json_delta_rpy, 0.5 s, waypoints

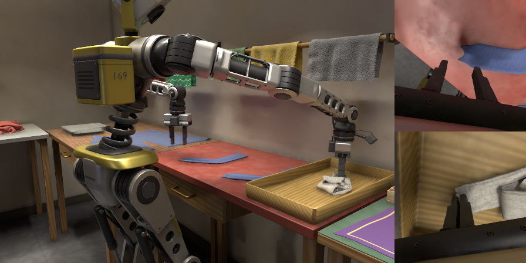R 518 -501 779, 1 1 -100, -95 -31 -1, 3. L 333 109 842, 0 0 -100, 38 -92 0, 45. Base. Camera -580 -852 1130, 72 67 -18, 68 -73 -2

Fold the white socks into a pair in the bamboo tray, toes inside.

{"right": {"position": {"x": -2.4, "y": -1.0, "z": 6.0}, "rotation": {"roll": 0.0, "pitch": 0.2, "yaw": 0.1}}, "left": {"position": {"x": 0.2, "y": -0.4, "z": 0.3}}, "base": {"forward": 0.1, "left": 0.0, "turn_left": 0.0}}
